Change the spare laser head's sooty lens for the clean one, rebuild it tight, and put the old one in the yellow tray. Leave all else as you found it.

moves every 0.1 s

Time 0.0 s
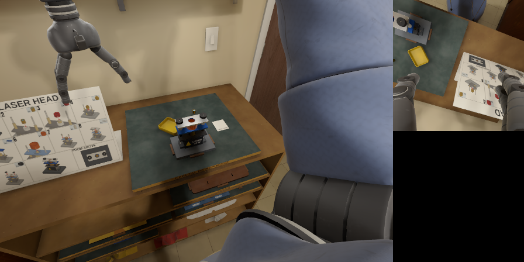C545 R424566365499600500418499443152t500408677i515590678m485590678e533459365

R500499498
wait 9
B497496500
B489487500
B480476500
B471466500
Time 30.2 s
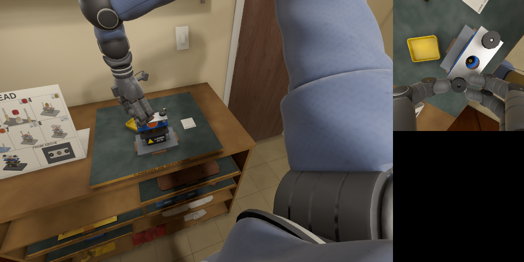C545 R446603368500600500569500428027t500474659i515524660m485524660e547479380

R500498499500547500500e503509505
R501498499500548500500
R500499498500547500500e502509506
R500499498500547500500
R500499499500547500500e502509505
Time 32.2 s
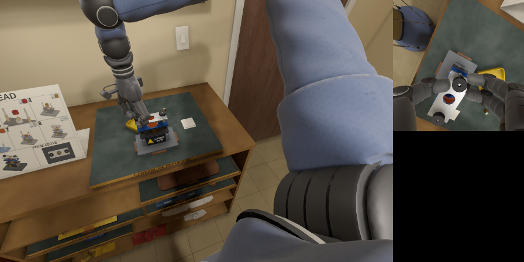C545 R447603368499600500430500572027t500474659i515524660m485524660e550492387

R499499499500499500500t500503500i500497500m500498501e500496498
R499499499500498500500t500505500i500495500m500496501e499491496
R500498498501498500500t500505500i500495500m500495500e499490495
R500498498501495500500t500499500i500494500m500495500e499491495
R500499499500479500500i500494500m500495500
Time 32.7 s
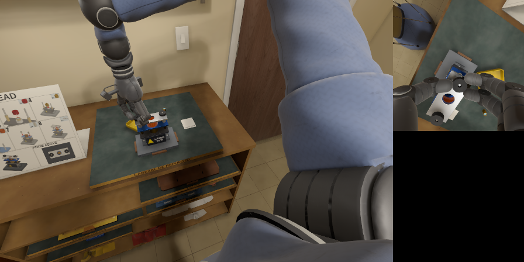C545 R446603368500600500427499569019t500478659i515519661m485519660e549488385

R500498499500462500500i500500499m500495500e500494497
R500499499500454500500t500501499i500499499m500499499
R500499498500453500500t500504499i500497498m500499499e498494496
R500499498500453500500t500506498i500494498m500497498
R500498498500452500500t500507497i500493497m500496498e499494496
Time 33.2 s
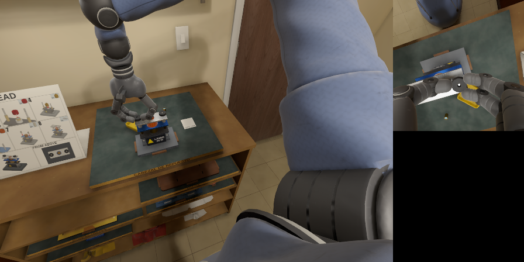C545 R446603368499600500400499495017t500478658i515517660m485516660e549484383

R499498499500452500500
R499498499500453500500i500493498m500495498e498494497
R499498498500455500500t500506498
R499498498501454500500i500493497e500502501
R500499499501453500500
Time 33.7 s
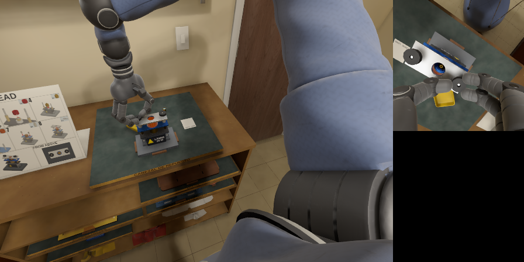C545 R446603368500600500440500420015t500478659i515516660m485515660e548481382

R500499499500453500500
R499498499500453500500e499494497
R499499499500453500500
R500499498500453500500e498494496
R499498499500453500500
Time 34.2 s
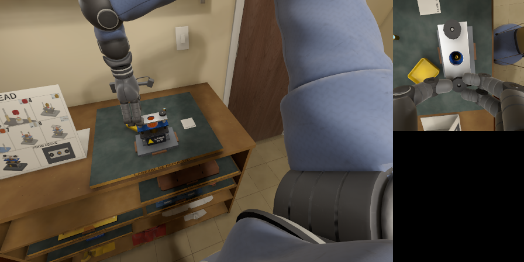C545 R446603368500600500525500403015t500478658i515516660m485516660e547478380

R500498499500453500500e498493495
R500499498500453500500
R499499498500453500500e498493495
R500498499500453500500
R499498498500453500500e498492495
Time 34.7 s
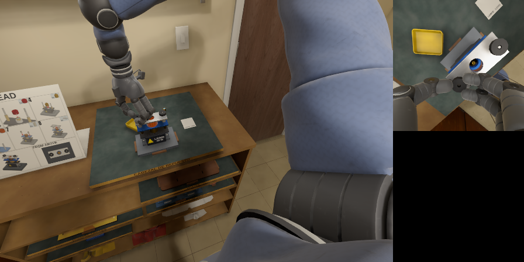C545 R446603368500600500591500458015t500478658i515516660m485516660e546473377

R499499498500452500500
R500498499500451500500e498492495
R500498499500450500500
R500499498500450500500e498492494
R499499498500451500500
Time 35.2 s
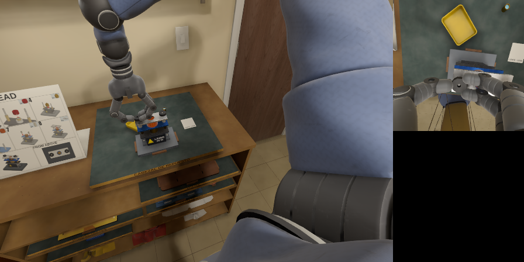C545 R446603368500600500589500546015t500479658i515516660m485516660e544468373

R500498499500450500500
R500499499500450500500e497492494
R500499498500450500500
R500498498500451500500
R499499499500451500500e496492493
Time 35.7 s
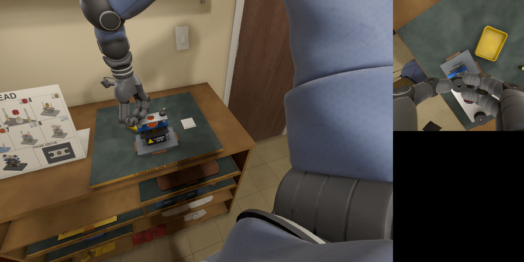C545 R446603368499600500525500597015t500478658i515516660m485516660e543463370

R500499499500456499500
R499498498500475499500
hold
hold
Rt500506497i500495498m500496499e503506505
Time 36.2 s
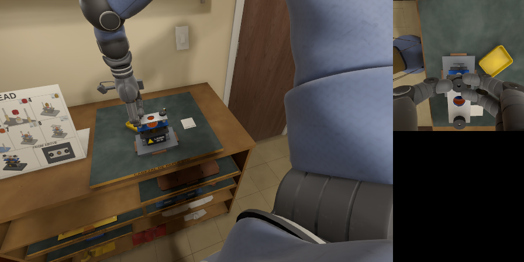C545 R446603368500600500475500597015t500478659i515516660m485515660e541460367

R499499498500501500500t500503499i500497499m500498500
R499499499500502500500t500499500i500500499m500500499e503507507
R499499498500506500500t500498500i500502500m500502500
R499499498500522500500t500497500i500503500m500503500
R499499498501539500500t500496500i500504500m500504500
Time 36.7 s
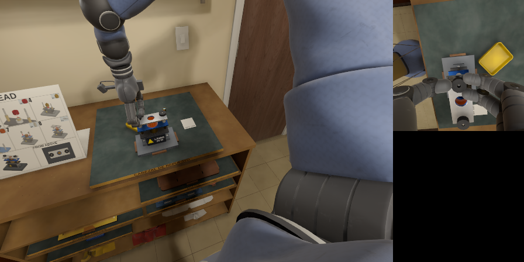C545 R446603368500600500490500600019t500476659i515518660m485518660e543464370

R500499499501548500500t500496500i500507500m500507500e504511508
R500498498500550500500t500499500i500505500
R500498498500549500500t500501500m500503500e504511508
R499499499500549500500m500501500
R499499499500549500500e502511508
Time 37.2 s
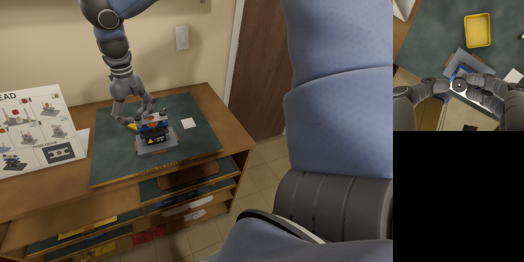C545 R446603368500600500566500575028t500474659i515524660m485524660e545469374

R500499499500550500500
R500499499501550500500
R500499499501549500500e502510507
R499498499500547500500
R500499498500547500500e502510506
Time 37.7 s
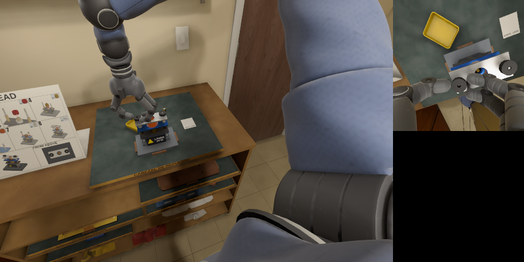C545 R446603368499600500599501483027t500474659i515524660m485524660e546474377

R500499499500547500500
R500498499500547500500e502509505
R500499499500547500500
R500499498500547500500
R500499498500547499500e501510506
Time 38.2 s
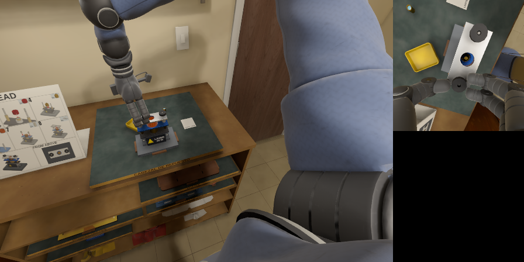C545 R446603368499600500557500418027t500474659i515524660m485524660e548479380

R500499499500547500500
R500498499501547500500e502508505
R501499499500548500500
R499499498500548500500e501509505
R500499498500547500500
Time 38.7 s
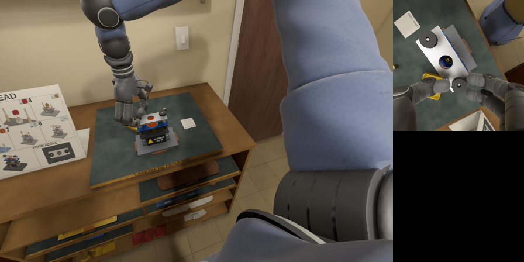C545 R446603368499600500463500407027t500474659i515524660m485524660e549483383

R500498498500546499500e501508504
R500499498500547500500
R499499498501548500500e501509505
R500499499500548500500
R500498498500547500500e502508504
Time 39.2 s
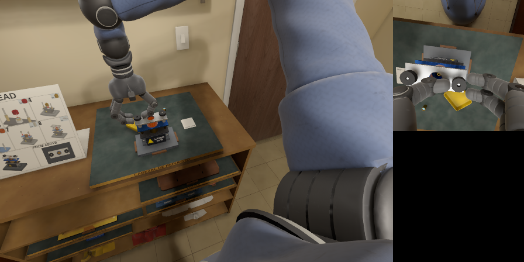C545 R446603368500600500405500470027t500474659i515524660m485524660e549487385

R500499498500547500500
R500499498500547500500e501508504
R500499498500548500500
R499498498500547500500e502508504
R499499498500541500500
